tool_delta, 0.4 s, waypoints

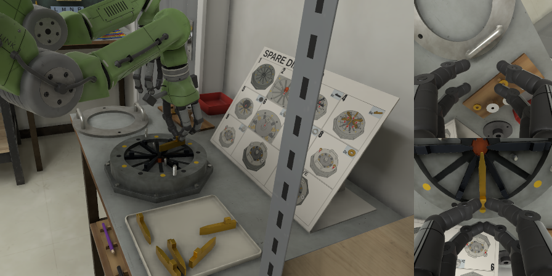R -32 389 808, 15 98 12, -66 0 75, 2, tips 19 -8 146, 18 9 147, -18 5 145, -18 -5 145. L -155 363 1061, 0 100 0, 23 0 97, 34, tips 18 25 147, 18 -25 147, -18 -25 147, -18 25 147. Base. Camera 472, 3 44 90, 100 -6 0

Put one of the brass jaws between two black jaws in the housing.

R500499502499499499498t500522487i500468480m500472481r500527482 L500500500500500500499t500500500i500500500m500499500r500500500 B500500500
